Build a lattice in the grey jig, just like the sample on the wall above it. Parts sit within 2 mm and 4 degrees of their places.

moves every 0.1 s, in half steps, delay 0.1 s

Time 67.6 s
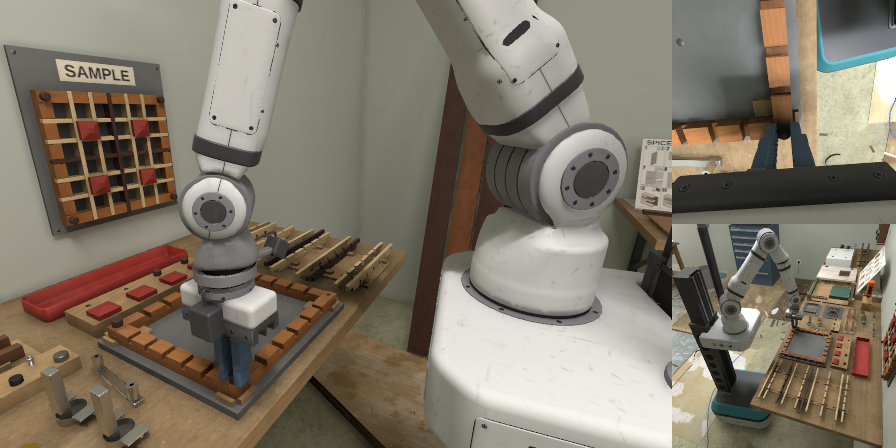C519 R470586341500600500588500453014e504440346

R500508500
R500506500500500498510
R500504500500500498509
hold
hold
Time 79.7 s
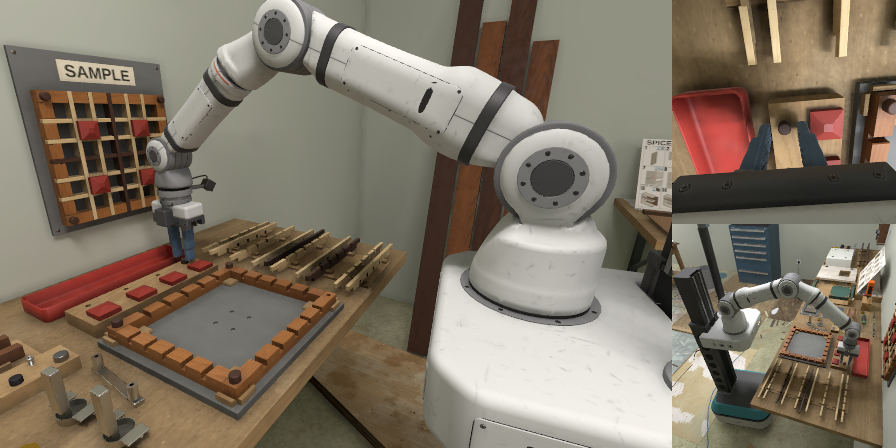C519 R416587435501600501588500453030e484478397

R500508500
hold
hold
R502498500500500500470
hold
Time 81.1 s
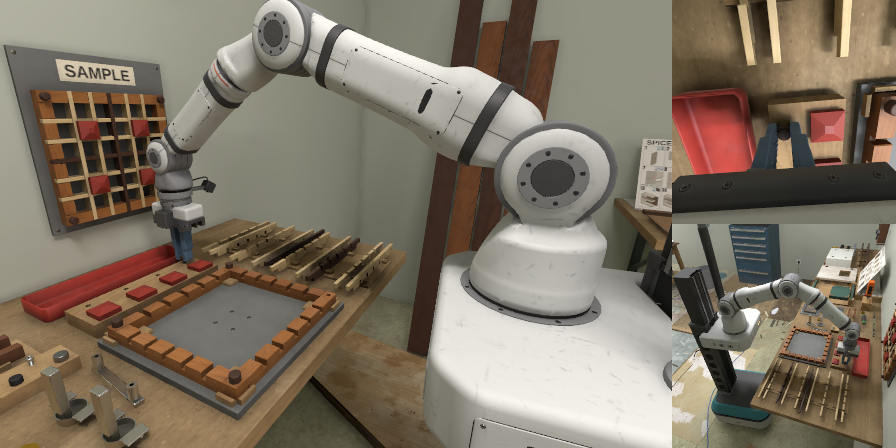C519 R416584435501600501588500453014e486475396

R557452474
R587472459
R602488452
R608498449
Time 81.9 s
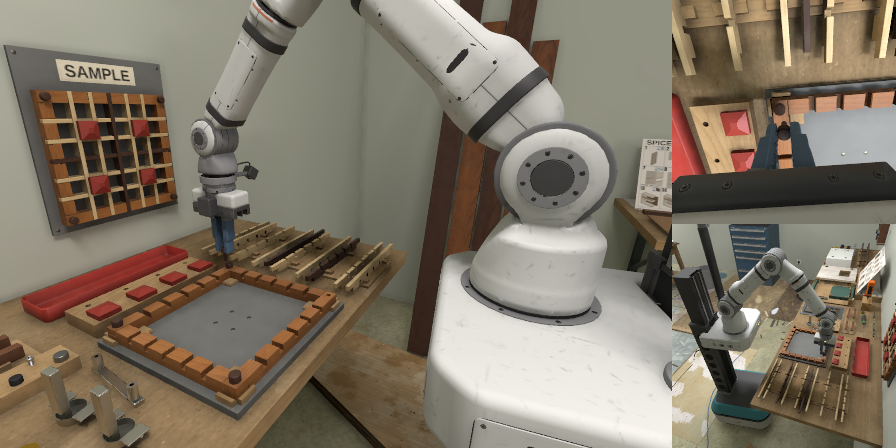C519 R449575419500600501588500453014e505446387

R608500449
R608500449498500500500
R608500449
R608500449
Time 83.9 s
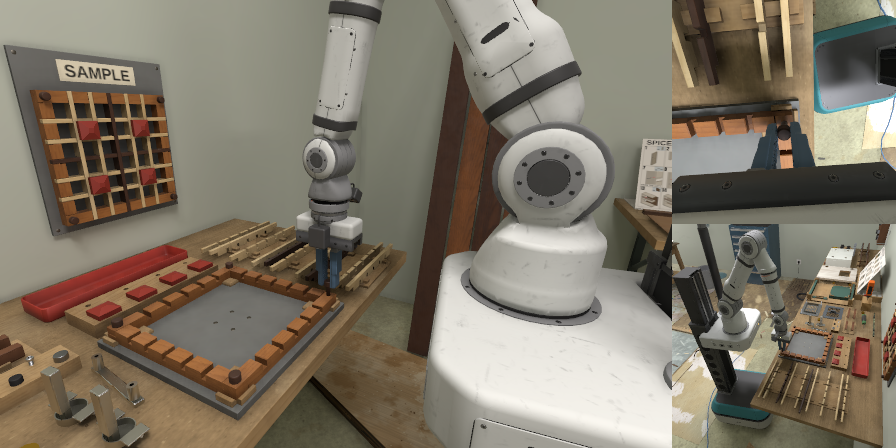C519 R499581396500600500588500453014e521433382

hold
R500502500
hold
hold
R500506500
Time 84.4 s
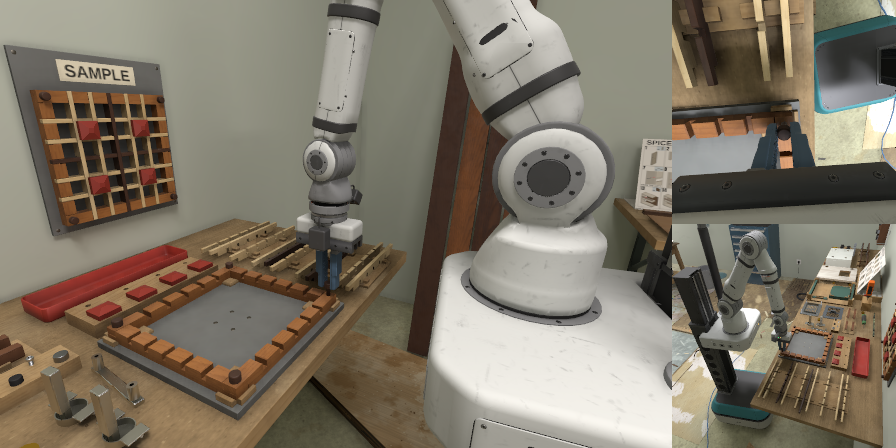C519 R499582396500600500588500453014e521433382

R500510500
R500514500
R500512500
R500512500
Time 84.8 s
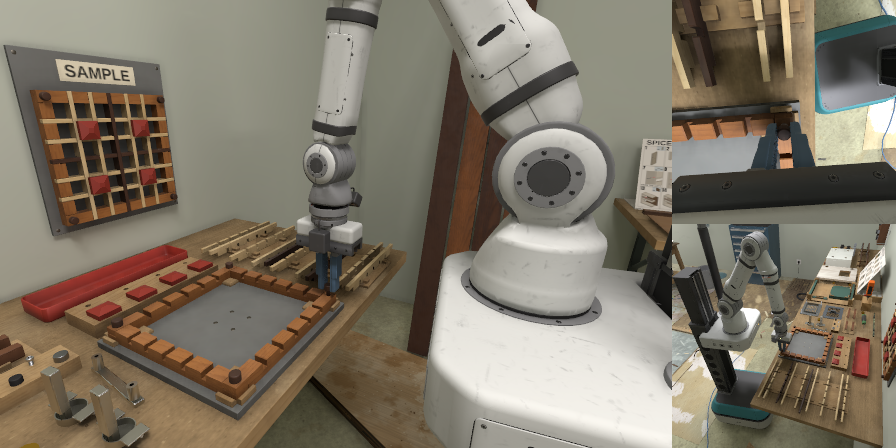C519 R499583396500600500588500453014e520434383

R500512500
R500514500
R500514500
R500514500
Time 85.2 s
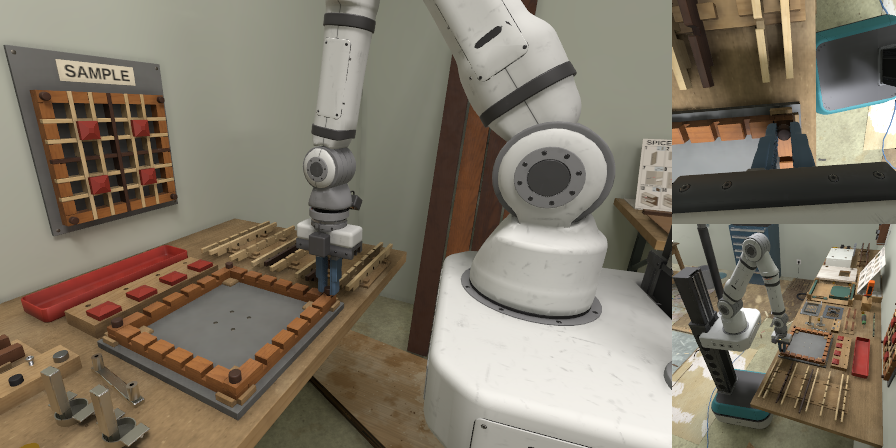C519 R499585396500600500588500453014e518436384

R500512500
R500512500
R500512500
hold
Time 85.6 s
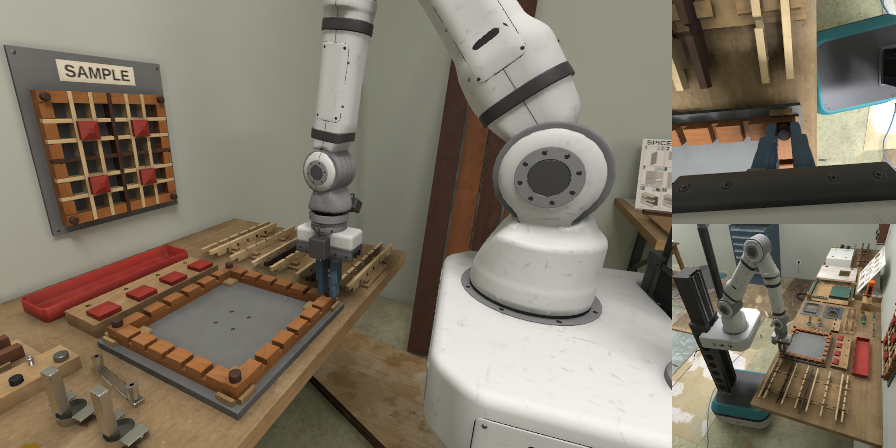C519 R499586396500600500588500453014e517436384

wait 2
R500508500
R500504500500500500510
R500504500500500500509
hold
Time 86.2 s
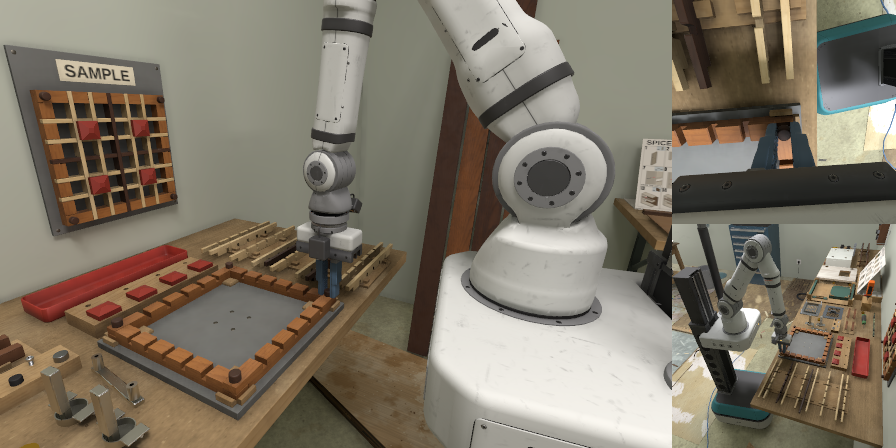C519 R499586396500600500588500453019e517437384

hold
R500500500
R500486500
R502472504
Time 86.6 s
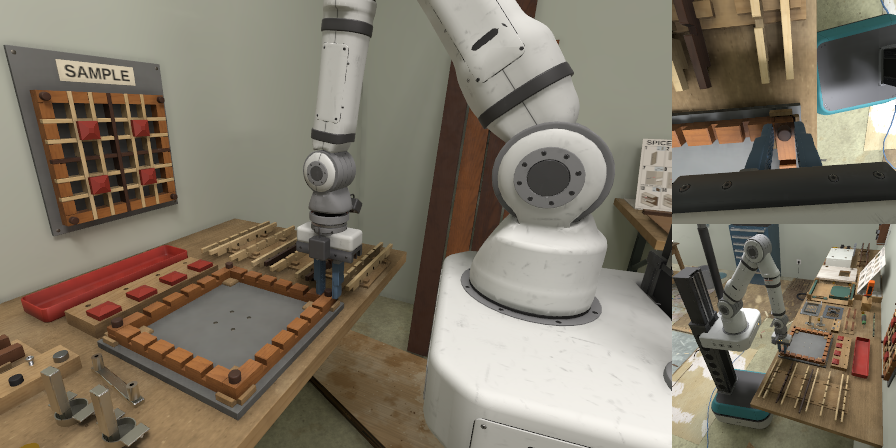C519 R499585396500600500588500453023e518436384

R509460525
R521464550500500500495
R532476580
R538492599
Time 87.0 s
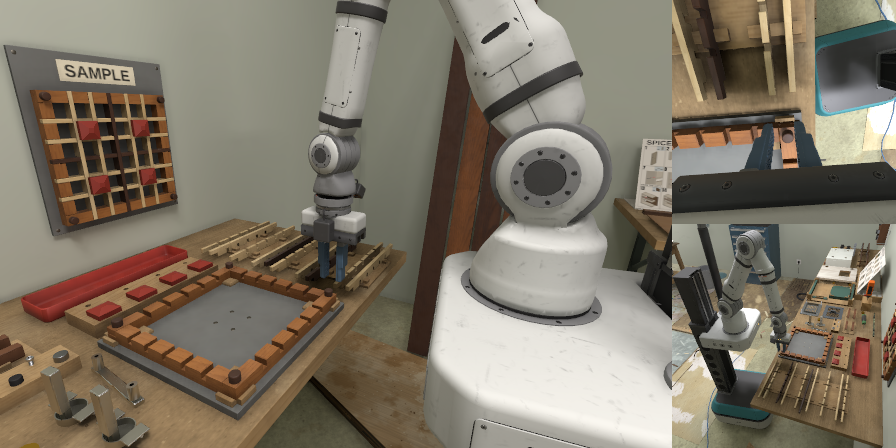C519 R502579405500600500588500453018e527432385

R538500599
R535504588
R525510565
R517518544
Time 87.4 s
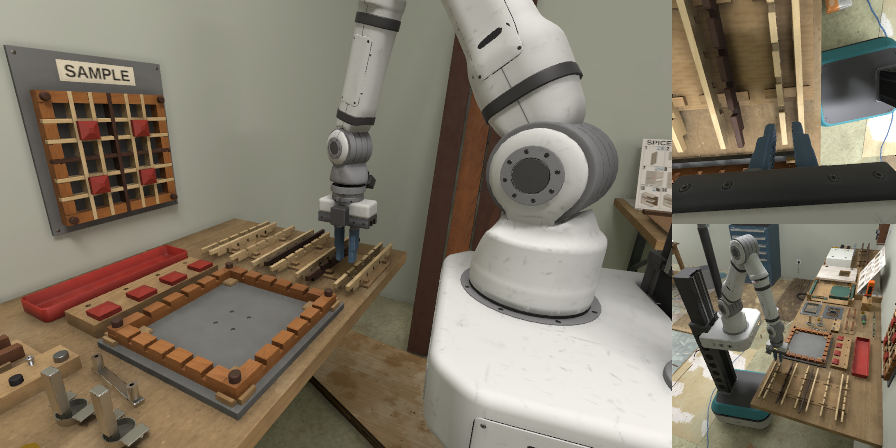C519 R509579422500600499588500453018e531434395

R508516523
R503506508
hold
hold
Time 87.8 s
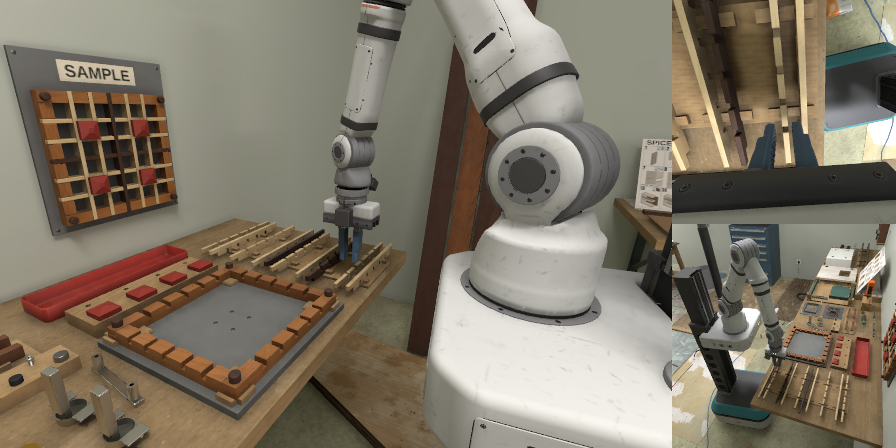C519 R510581425500600500588500453018e531436398

hold
R508508517
R520518536
R530526556
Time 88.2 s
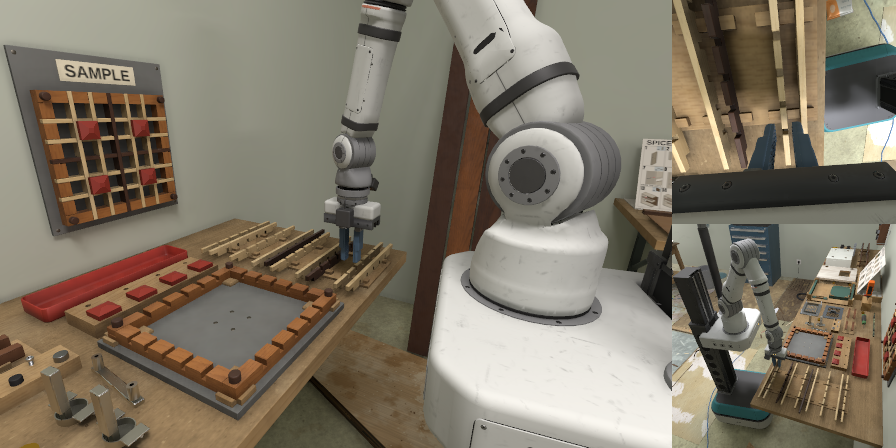C519 R512583428500600500588500453018e531437401

R532530562
R527532553
R520534538
R512528521
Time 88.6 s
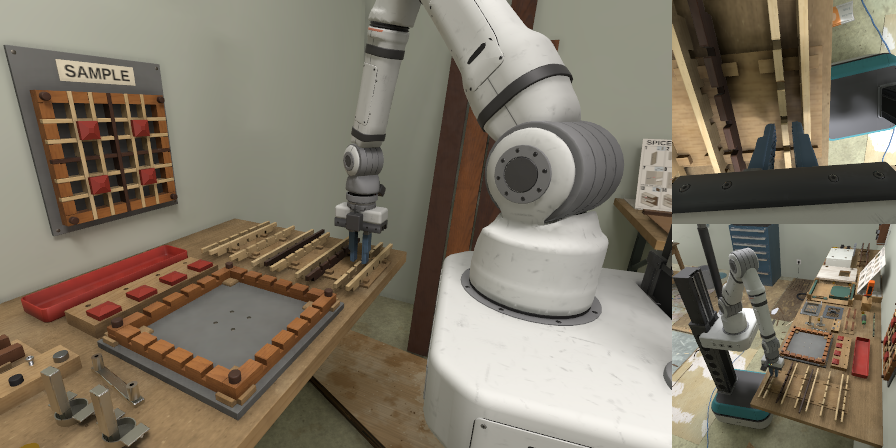C519 R517589438500600499588500453018e533443411

R505518509
R502508502
hold
R500500500
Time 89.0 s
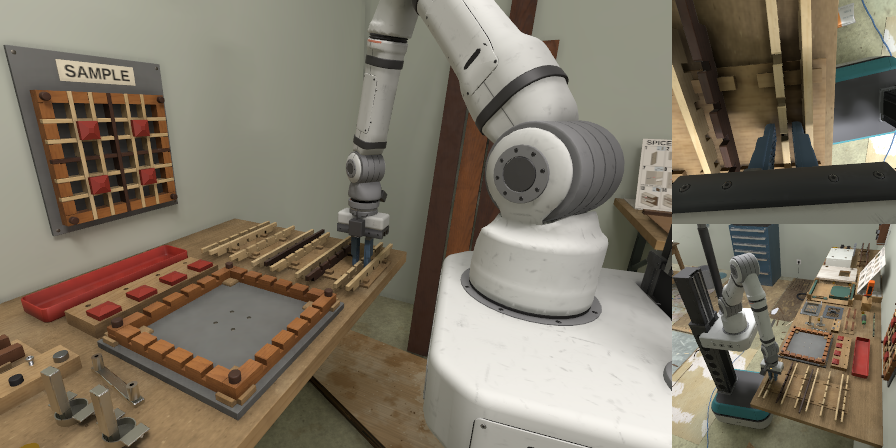C519 R518592440500600500588500453018e532445413

R500500498500500500482
hold
R500500500
hold
hold
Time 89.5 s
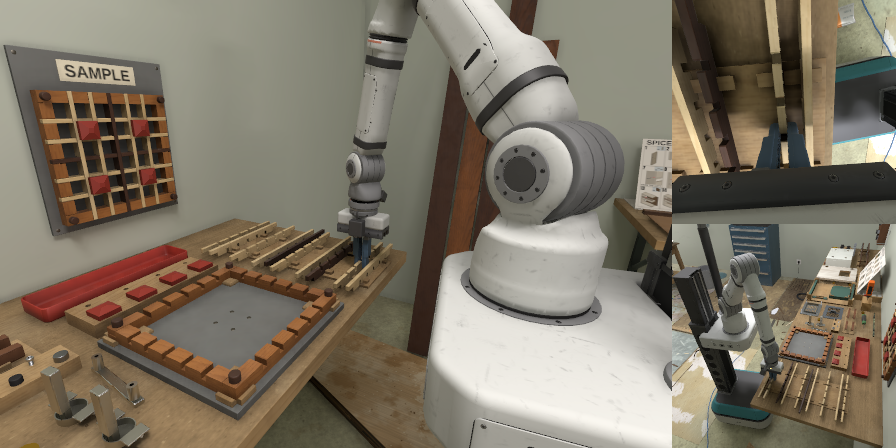C519 R518592440500600500588500453008e532445413

hold
R500498500
R500488500
R500474500
R500452498
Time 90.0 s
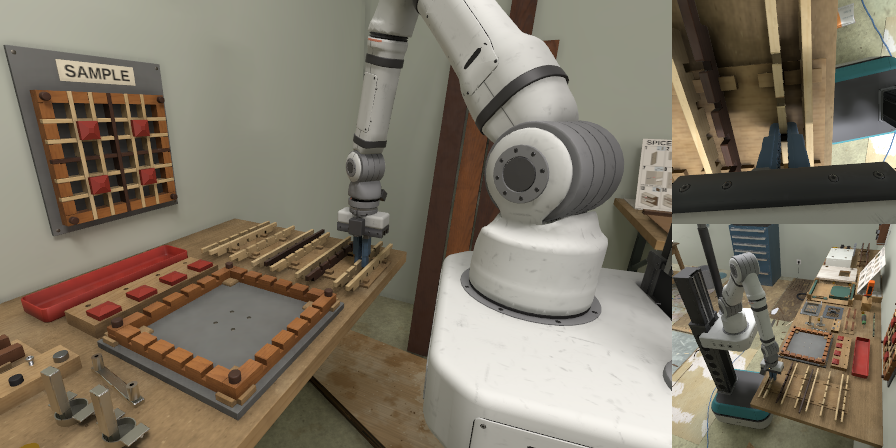C519 R518589440500600500588500453007e533443411

R495438491
R478442465
R457456435
R439476411
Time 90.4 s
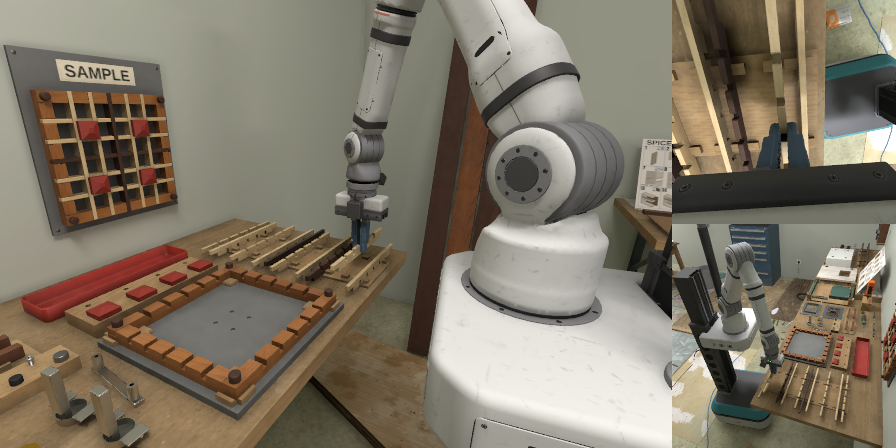C519 R514579433500600500588500453007e535435400

R434490402
R432500398
R432502398
R433500396
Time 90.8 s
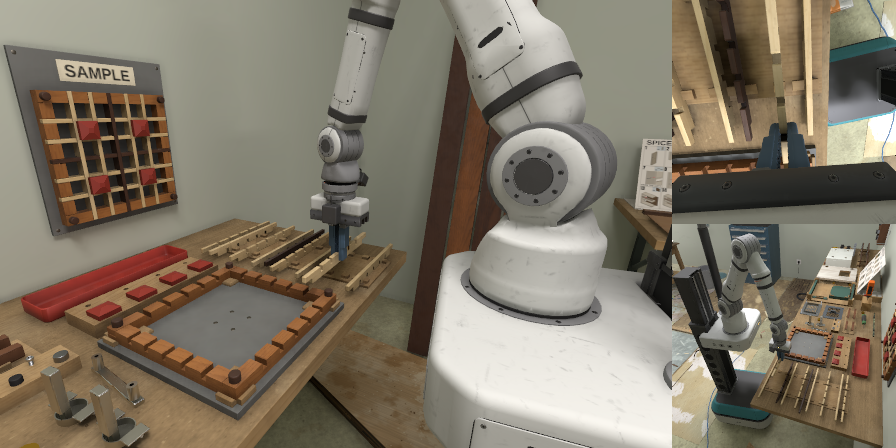C519 R500578414500600500588500453007e527433389

R433500396
R430500398
R430500398
R430502398
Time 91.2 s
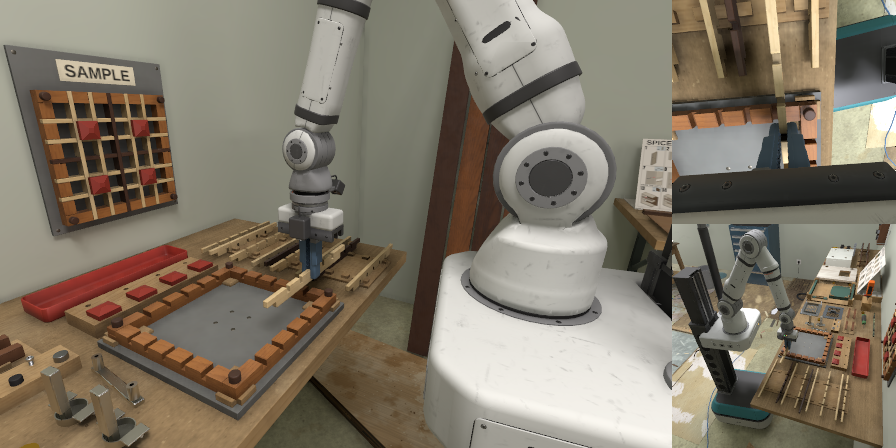C519 R487578394500600500588500453007e519433377

R432504398
R443516413
R455528435
R474536461
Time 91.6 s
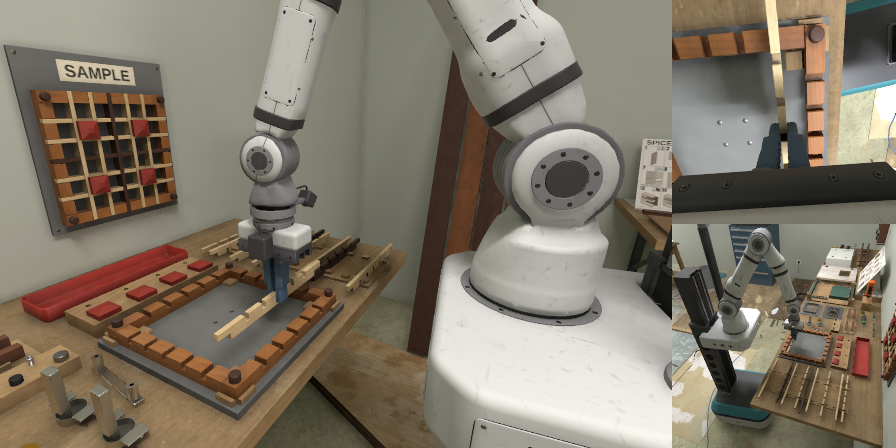C519 R476580376500600500588500453007e511436367

R486534480
R495520493
R498508500
hold
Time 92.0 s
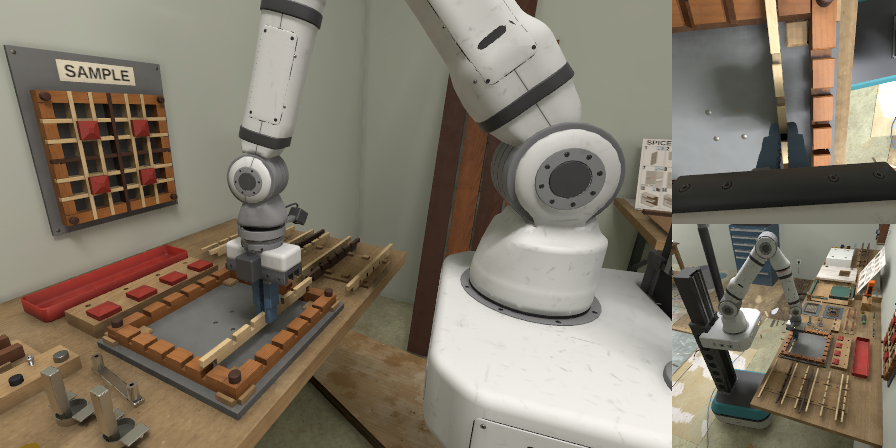C519 R474585374500600500588500453007e506439367

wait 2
R502502500
R502506500
R502510500
R500512500
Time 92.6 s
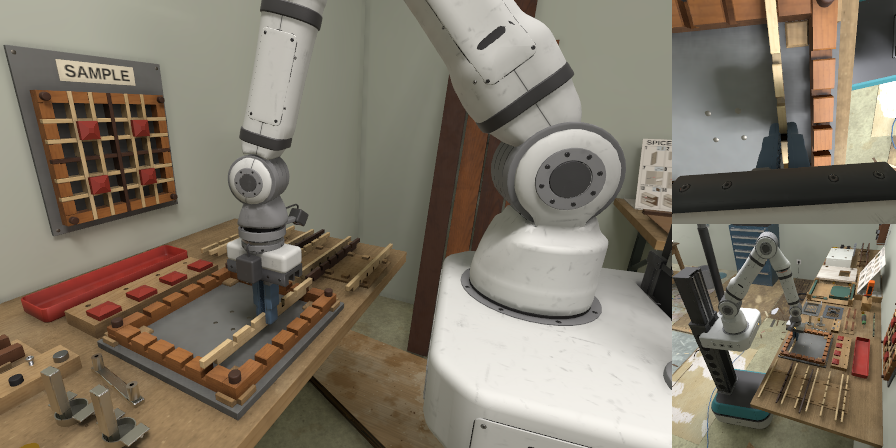C519 R474586374500600500588500453007e505440367

R500512500
R500512500
R500512500
R500512500
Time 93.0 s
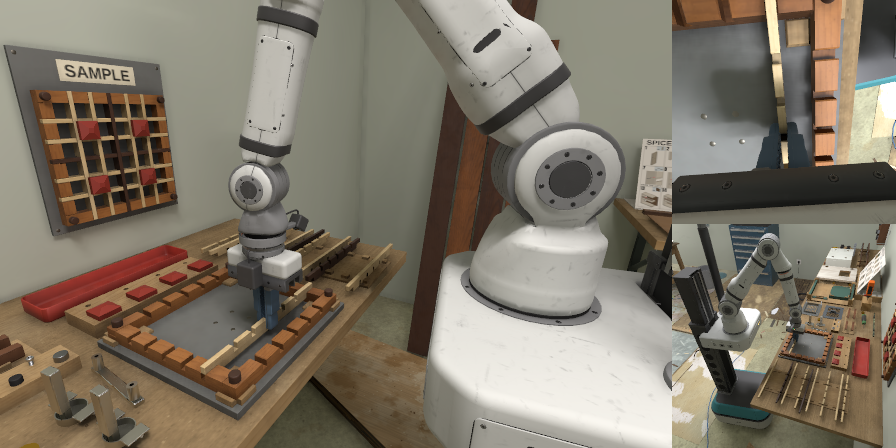C519 R474588374500600500588500453007e503441368

R500512500
R500510500
R500508500
hold
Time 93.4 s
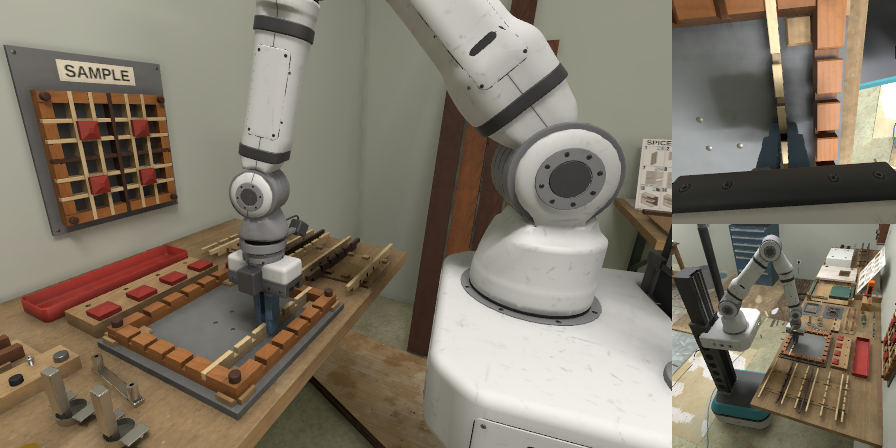C519 R474590374500600500588500453007e502443368

hold
R500504500
R500502500500500500510
R500502500500500500509
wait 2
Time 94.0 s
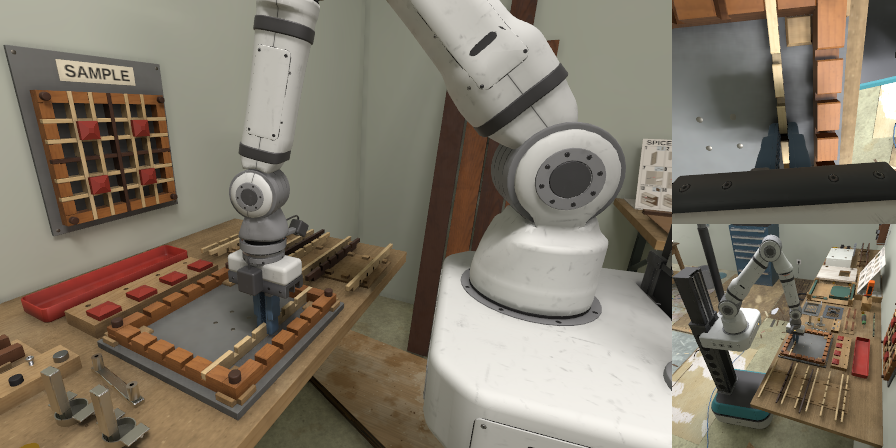C519 R474590374500600500588500453016e502443368

R500496500
R500484500
R500468502
R501448508
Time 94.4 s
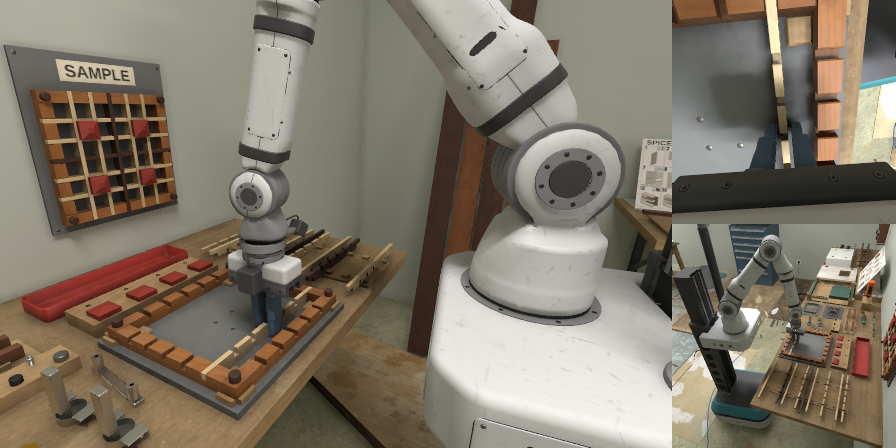C519 R474589374500600500588500453016e504441367

R502440522500500500503
R502454557
R500476591
R498494610
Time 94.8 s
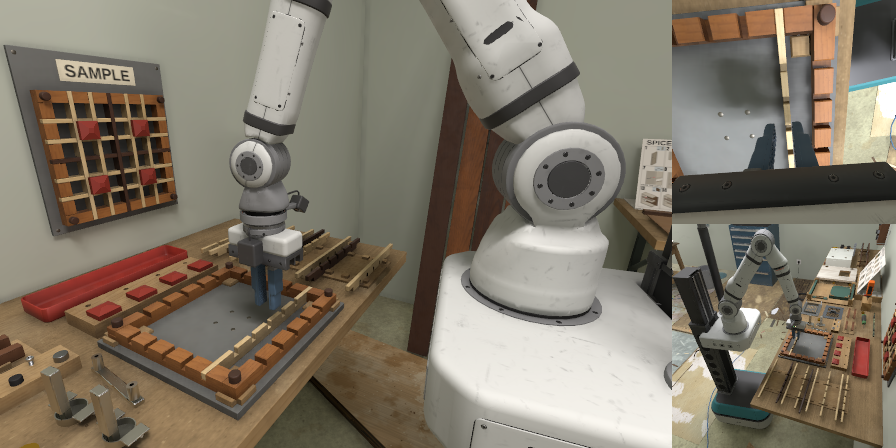C519 R474579381500600500588500453019e512436371

R500498615
R500500615
R502500615
R500502615
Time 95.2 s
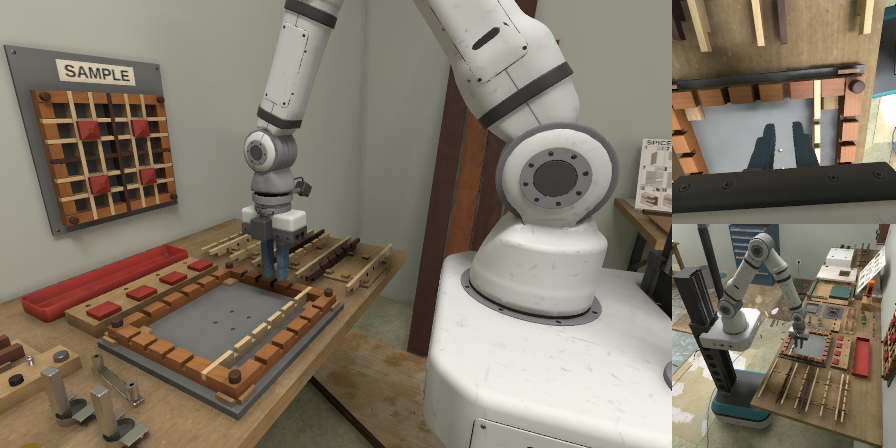C519 R474579404500600499588500453019e514438384

R500500613
R500500613
R500498611
R499500602
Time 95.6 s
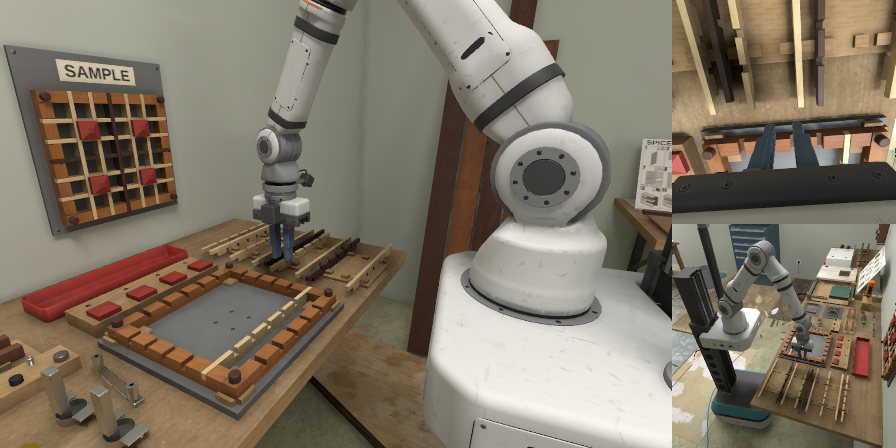C519 R474579427500600499588500453019e515443396

R501502589
R499510564
R500518542
R500514520
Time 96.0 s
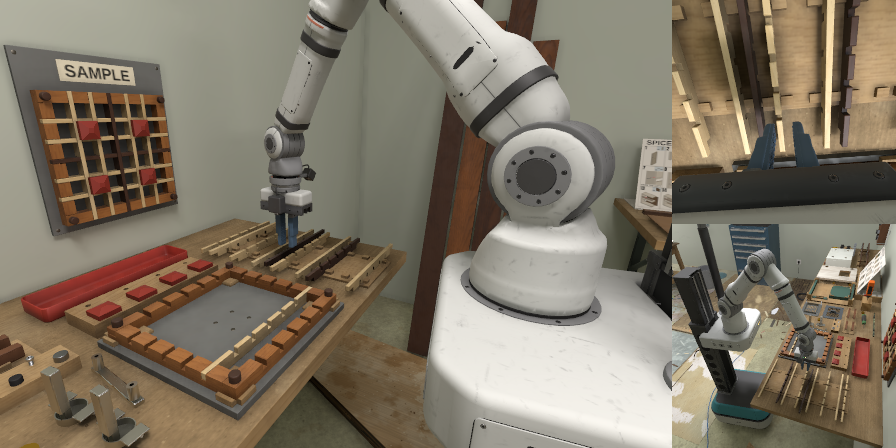C519 R474580443500600499588500453019e515448403

hold
hold
R500500498
hold
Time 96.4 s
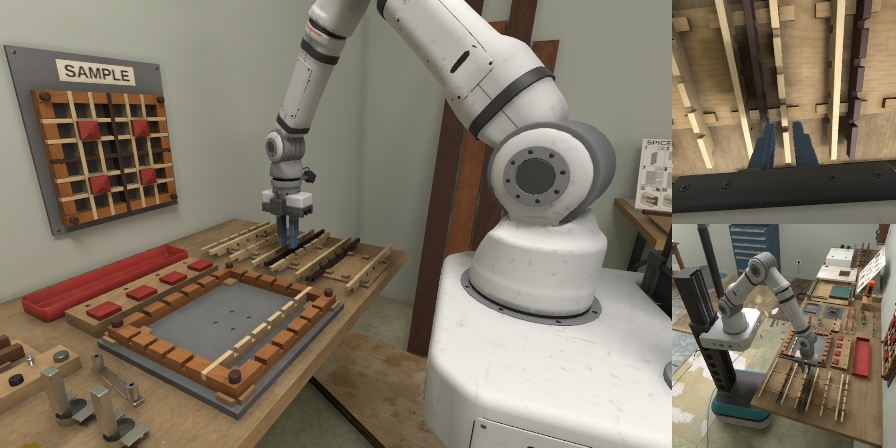C519 R474581444500600500588500453019e514449404

hold
R510508517
R520518536
R530526556
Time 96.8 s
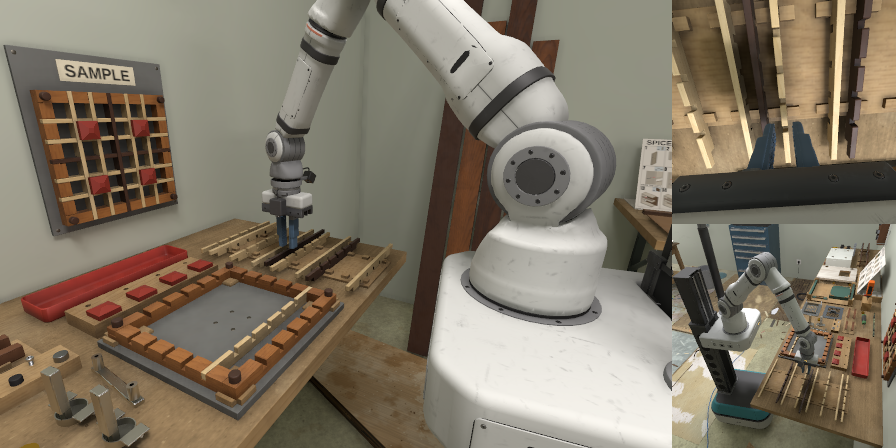C519 R475582446500600500588500453019e515450407

R532530562
R529532553
R520534538
R510528519
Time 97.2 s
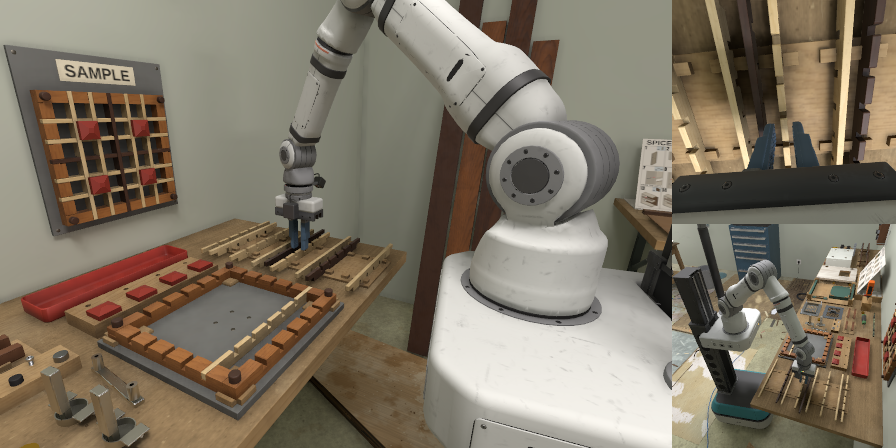C519 R481588457500600499588500453019e516456414

R503518508
R502508502
hold
hold
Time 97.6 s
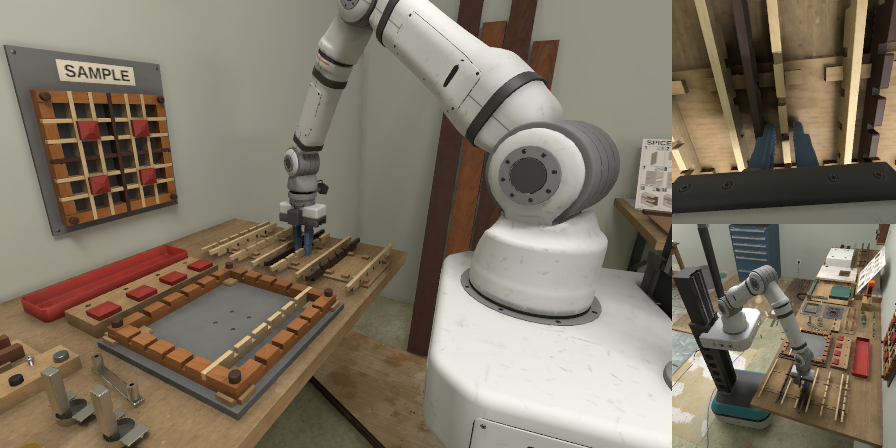C519 R482592459500600500588500453019e516458416

R500500500500500500481
R500500500
hold
hold
hold
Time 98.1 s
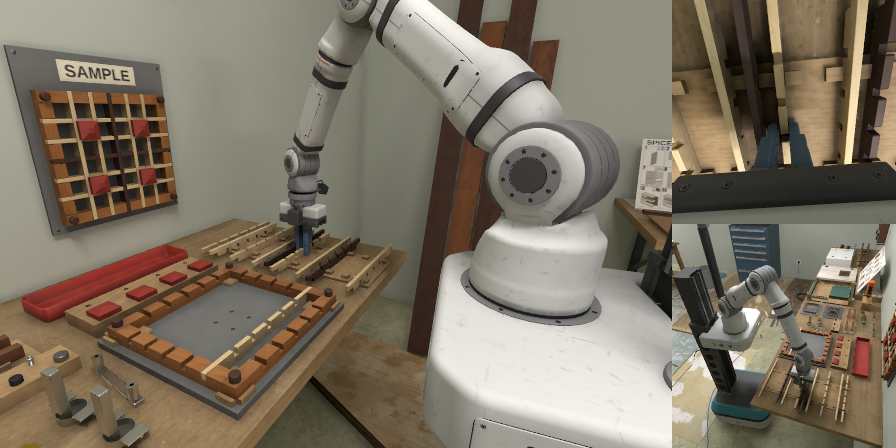C519 R482592459500600500588500453008e516458416

hold
R500494500
R500484500
R500466500
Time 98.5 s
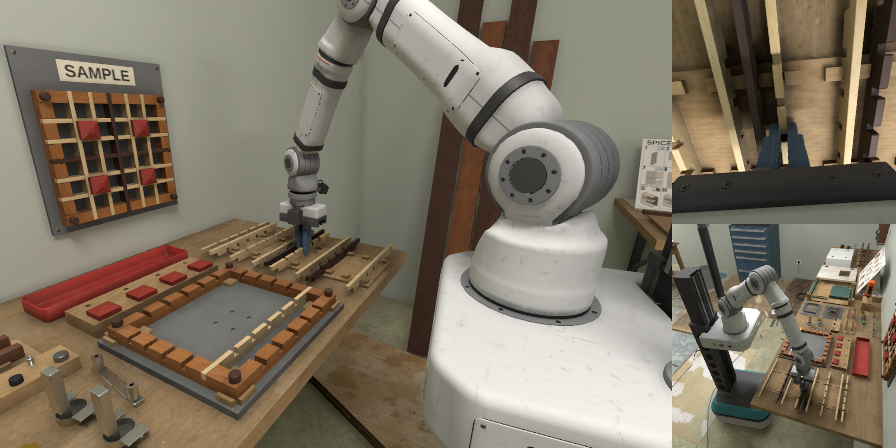C519 R482591459500600500588500453007e516457415

R500448498
R498440482
R491444451
R484460422
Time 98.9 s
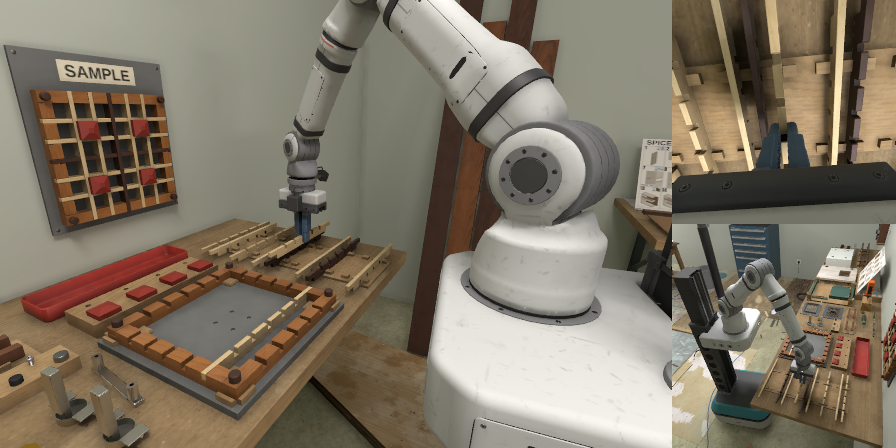C519 R481580455500600500588500453007e519449409

R478480401
R477496393
R477500391
R477500391
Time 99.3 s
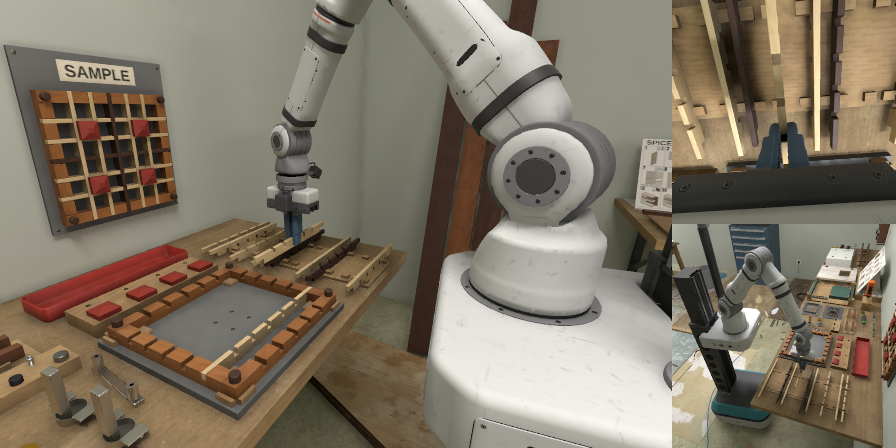C519 R477578435500600500588500453007e517443398

R477500391
R477500391
R477500391
R479500391
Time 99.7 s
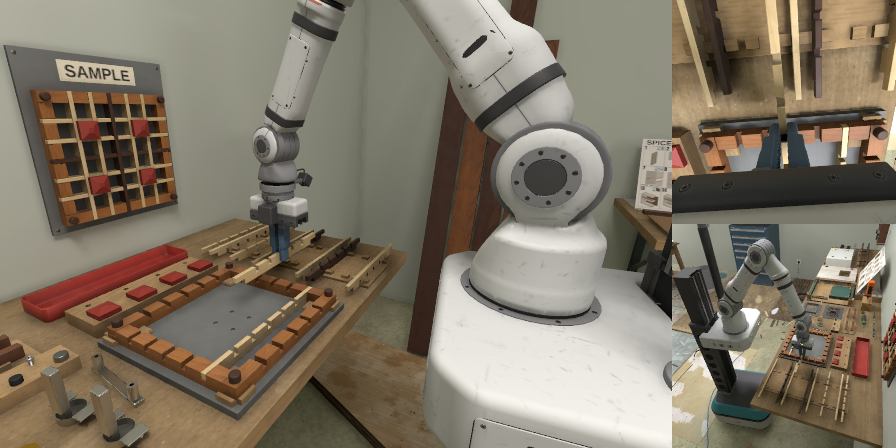C519 R472578413500600500588500453007e513440386

R479500391
R479500391
R477502391
R478508401
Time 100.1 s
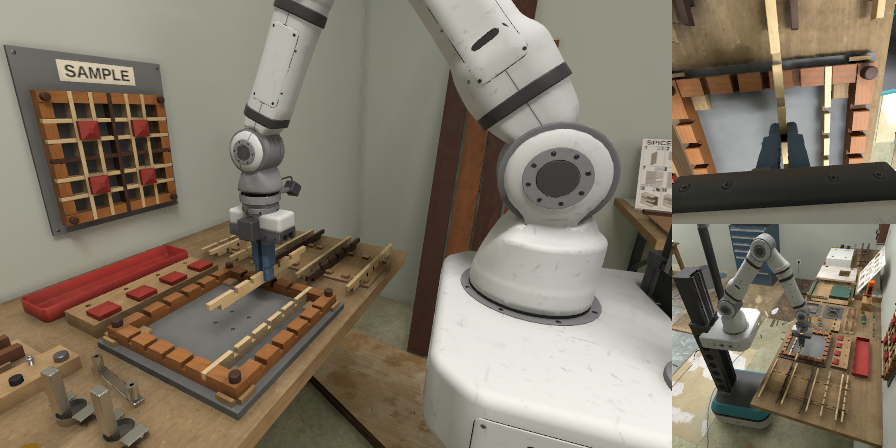C519 R468578391500600500588500453007e510438375

R483520418
R490530445
R495534471
R499526490
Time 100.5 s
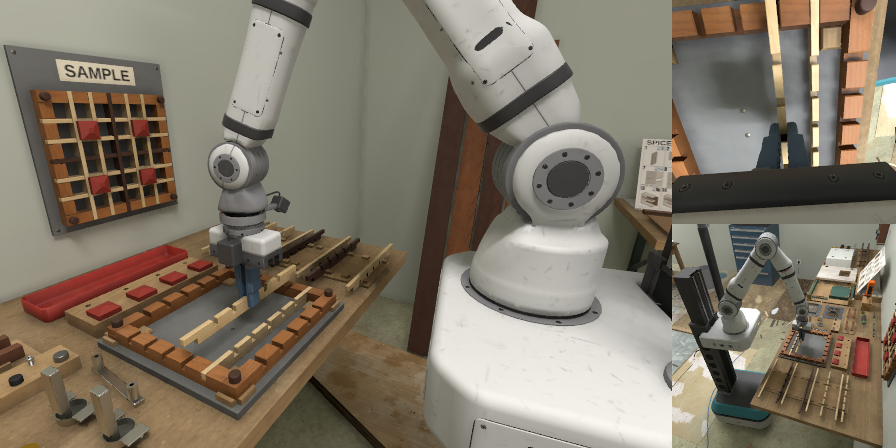C519 R466583379500600500588500453007e505440369

R498512498
hold
hold
hold
R500502502
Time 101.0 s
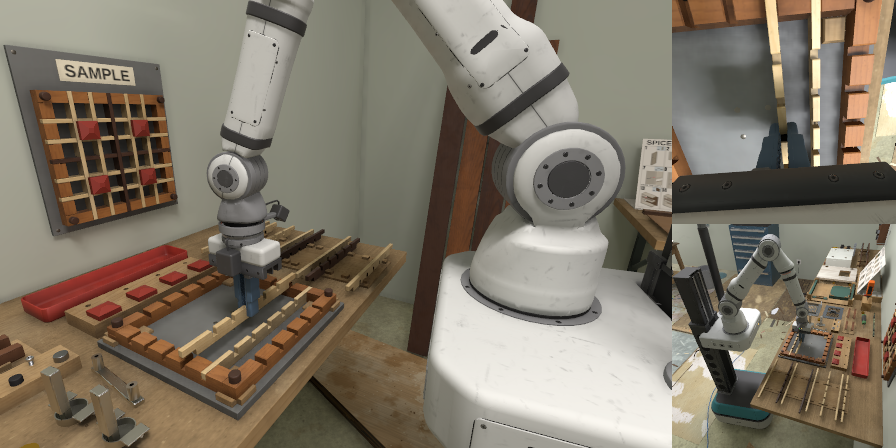C519 R465585378500600500588500453007e503441369

R500506502
R500512502
R500512500
R502512500
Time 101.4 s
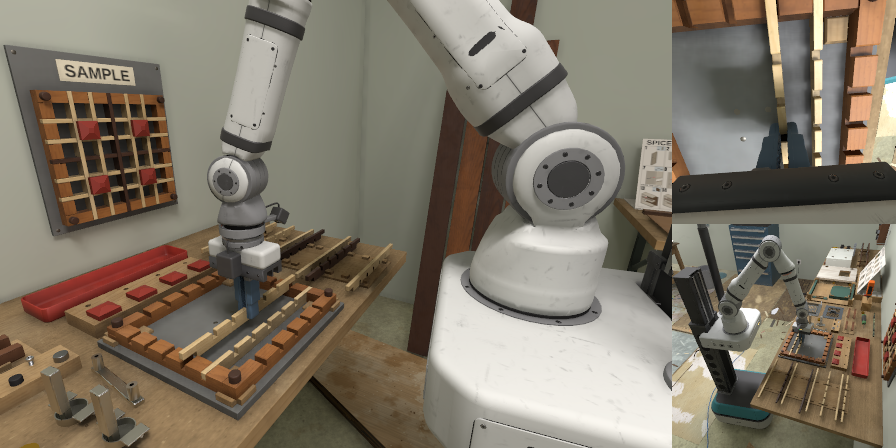C519 R465587379500600500588500453007e502443369

R502512500
R502512500
R500512500
R500512500
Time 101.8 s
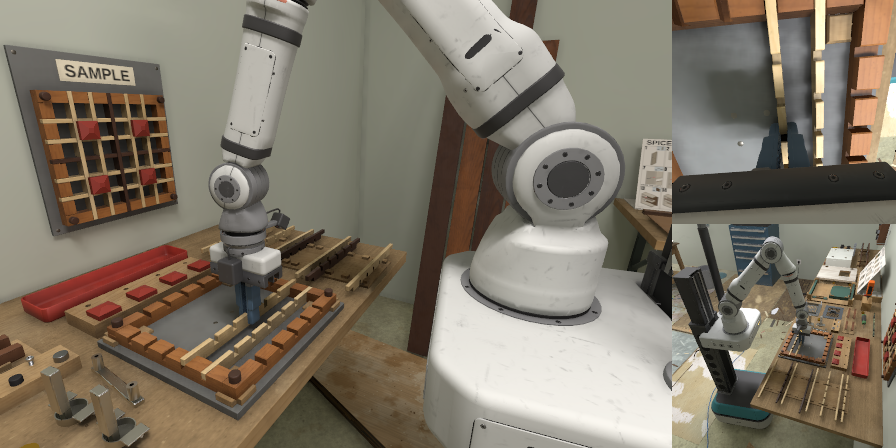C519 R466589379500600500588500453007e500444370

R500512500
R500508500
hold
hold
R500500500
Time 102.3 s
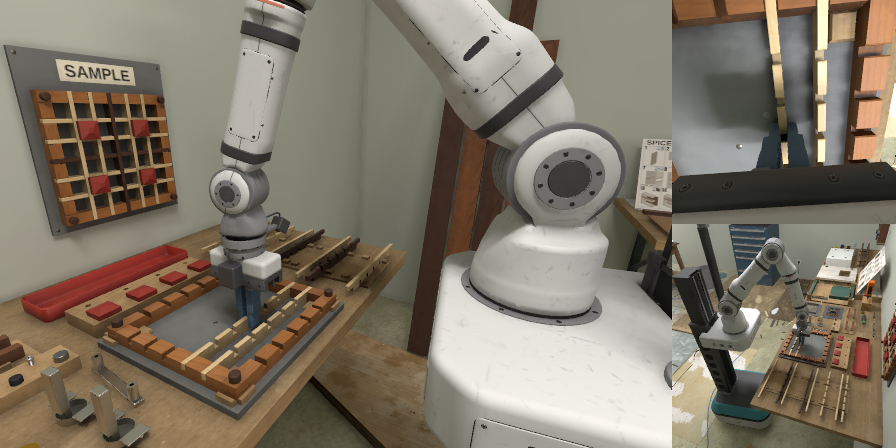C519 R465590379500600500588500453007e499445370

hold
hold
R500500500
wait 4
R500500500500500500510
R500500500500500500509
hold
hold
